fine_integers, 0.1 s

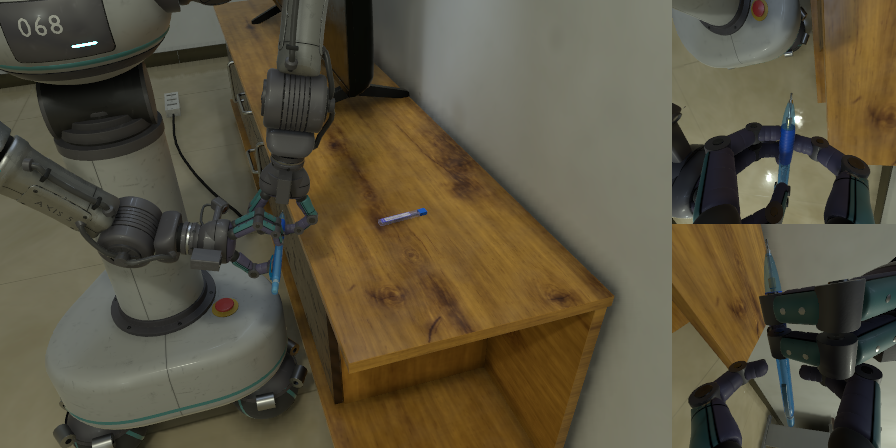R 304 198 109, 24 95 -21, 11 18 98, 22, tips 0 -17 84, 8 16 85, -8 16 85. L 266 198 104, -5 -21 -98, 25 94 -21, 5, tips 0 11 84, 8 -6 84, -8 -6 84. Camera 809 145 493, -80 18 -58, 26 96 -6
30406,19793,10902,3636,23285,19051,2194,0,-1746,8399,760,1578,8477,-760,1578,8477,26625,19813,10434,-4020,-30709,3306,547,0,1050,8421,760,-631,8401,-760,-621,8428

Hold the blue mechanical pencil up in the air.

30393,19773,10897,3634,23280,19055,2120,0,-1639,8397,760,1474,8481,-760,1474,8481,26559,19759,10391,-4017,-30706,3312,0,0,187,7788,760,40,7998,-760,88,8052
